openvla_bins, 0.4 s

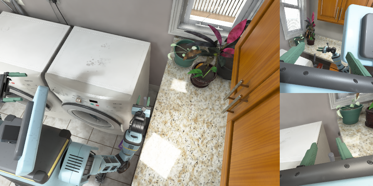R 27 35 1214, 20 -76 61, 98 17 -10, 50. L -540 -28 863, 100 -3 7, 5 93 -36, 110. Camera 2226, -2 -44 -90

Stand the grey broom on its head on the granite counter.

125 158 167 131 130 130 116 128 128 128 128 128 128 255
